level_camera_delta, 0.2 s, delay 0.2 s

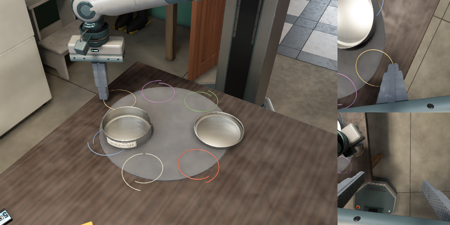R -257 329 883, 0 100 0, -75 0 67, 128. L -170 594 722, 0 100 -1, -100 0 3, 0. Camera 615, 1 68 74, 100 -1 0

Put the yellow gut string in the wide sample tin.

R500500500500500500500 L504445487501500500501
